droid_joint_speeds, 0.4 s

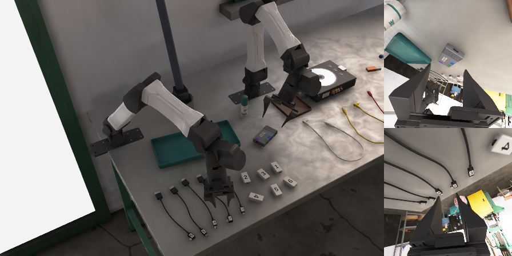R joints 25 40 67 50 108 47, 534 -103 54, 47 -12 -87, 41 91 10, 36. L joints -5 -8 129 50 52 -50, 298 243 61, 17 -60 -78, 77 57 -27, 75. Camera 1173 -442 1056, -67 28 -68, 43 90 -6

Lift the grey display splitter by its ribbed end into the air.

[0.18, 0.09, 0.03, -0.41, 0.33, -0.37, 0.56, 0.19, -0.10, 0.16, -0.17, 0.13, -0.38, 0.00]
